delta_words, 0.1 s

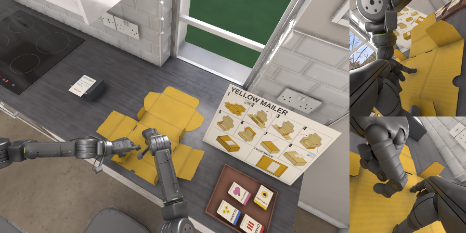R -78 836 337, 0 100 1, -45 -1 89, 64, tips 13 -13 101, 14 91 103, 5 37 63, -8 34 55, -18 33 50. L -144 815 277, 29 95 10, -90 31 -31, 33, tips 13 -7 91, 13 -69 91, 5 -37 63, -8 -34 56, -18 -33 50. Base. Camera 844, 5 87 49, 100 -5 0

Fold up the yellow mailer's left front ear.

R left 1 down 13 near 2 tipnear 1 open 3t505498500i503505498m500500500l500500500 L right 5 down 12 near 2 tipaway 0 close 1t500500499i500500500m500500500r500500500l500500500 B500500500
